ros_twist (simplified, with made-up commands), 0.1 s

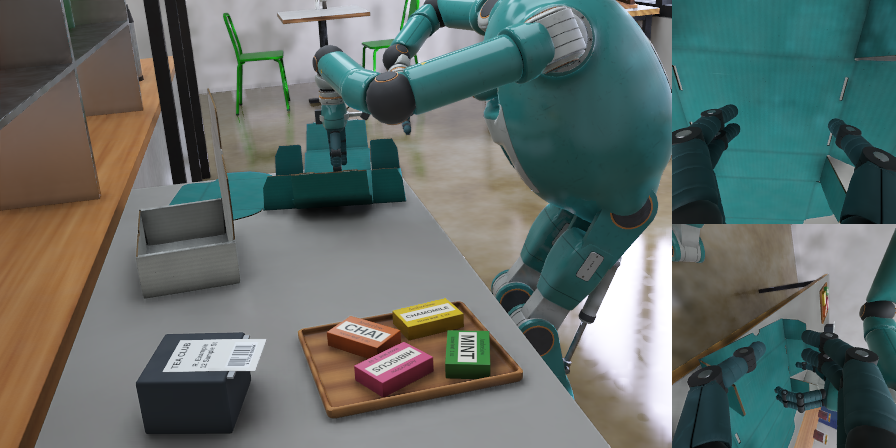R 331 -83 130, -2 88 -48, 8 48 87, 40, tips 0 -29 145, 12 27 147, -12 27 147. L 497 40 64, 0 0 -100, 0 100 0, 100, tips 0 59 146, 12 -58 147, -12 -58 147. Base. Camera 443 1693 550, 4 -93 -35, -100 -1 -8

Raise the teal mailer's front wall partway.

right_twist: {linear: {x: 0.000, y: 0.000, z: 0.000}, angular: {x: 0.00, y: 0.00, z: 0.00}}
right_gripper: {position: 0.040}
right_thumb: {thumb_x: 0.000, thumb_y: 0.000, thumb_z: 0.000}
right_index: {index_x: 0.000, index_y: 0.000, index_z: 0.000}
right_middle: {middle_x: 0.000, middle_y: 0.000, middle_z: 0.000}
left_twist: {linear: {x: 0.000, y: 0.000, z: -0.022}, angular: {x: 0.00, y: 0.00, z: 0.00}}
left_gripper: {position: 0.101}
left_thumb: {thumb_x: 0.000, thumb_y: 0.000, thumb_z: 0.000}
left_index: {index_x: 0.000, index_y: 0.000, index_z: 0.000}
left_middle: {middle_x: 0.000, middle_y: 0.000, middle_z: 0.000}
cmd_vel: {linear: {x: 0.000, y: 0.000}, angular: {z: 0.00}}
